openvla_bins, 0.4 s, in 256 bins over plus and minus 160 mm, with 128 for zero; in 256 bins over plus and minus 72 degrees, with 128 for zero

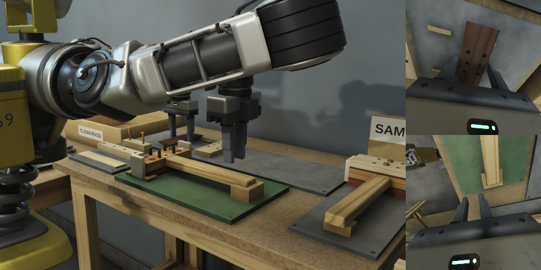R 62 39 774, 1 97 26, 68 -20 71, 24. L -70 2 1291, 1 97 25, -75 -16 64, 67. Base. Camera 1220, -1 -97 -26

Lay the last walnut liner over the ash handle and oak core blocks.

128 128 128 128 128 128 55 128 128 128 128 128 128 64 128 128 128
